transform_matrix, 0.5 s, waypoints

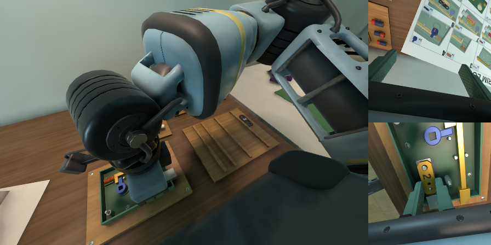R 340 -15 43, -1 1 -100, 100 -2 -1, 21. L 397 300 317, 41 0 -91, 0 100 0, 110. Base. Head -27 48. Camera 229 -36 338, 60 -31 -74, -45 -89 0
right matrix: 0.018 1.000 -0.006 0.340 1.000 -0.018 0.005 -0.015 0.005 -0.006 -1.000 0.043; gripper: 0.021
left matrix: -0.910 0.001 0.415 0.397 0.000 1.000 -0.002 0.300 -0.415 -0.002 -0.910 0.317; gripper: 0.110
base: 0.000 0.000 0.000
head: -0.472 0.830

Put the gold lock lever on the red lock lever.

right matrix: 0.009 1.000 0.002 0.340 1.000 -0.009 0.001 -0.015 0.001 0.001 -1.000 0.041; gripper: 0.036
left matrix: -0.910 0.001 0.415 0.397 0.000 1.000 -0.002 0.299 -0.415 -0.002 -0.910 0.316
head: -0.470 0.829
